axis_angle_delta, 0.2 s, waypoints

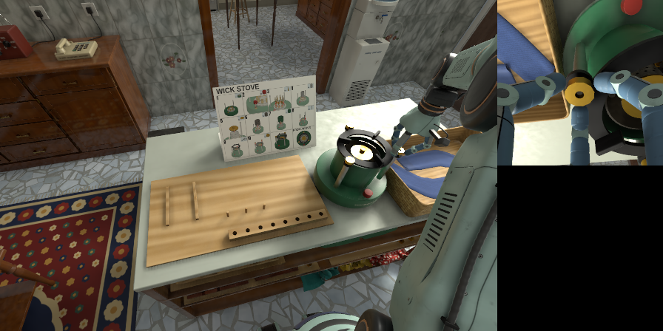R 428 -380 1030, 0 0 -100, 60 80 0, 31, tips 0 -24 147, 21 12 147, -21 12 147. Base. Head -12 50. Camera 47 194 1534, 63 -13 -77, -21 -98 0

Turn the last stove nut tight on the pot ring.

rotation: 0.00 0.00 1.00 30.0; gripper: 3.2; thumb: 0.0 0.0 0.0; index: 0.0 0.0 0.0; middle: 0.0 0.0 0.0
